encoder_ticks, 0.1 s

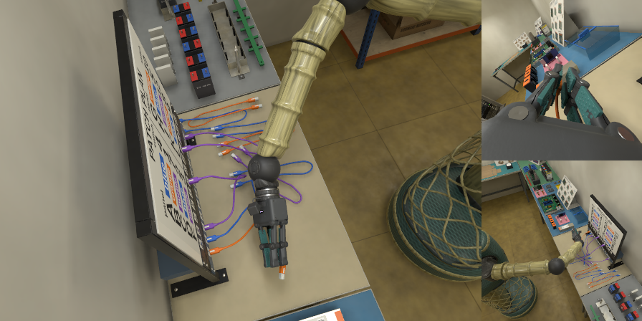R joints 104 37 46 83 42 -35 101, 927 -94 944, 35 90 -25, 56 -41 -72, 10. Torso joints 621. Base. Camera 981 39 1757, -11 -46 -88, -89 43 -12
3237,2470,2568,2993,2528,1650,3194,10,621,0,0,2048

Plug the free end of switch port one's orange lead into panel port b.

3229,2523,2608,3047,2603,1704,3257,0,621,0,0,2048
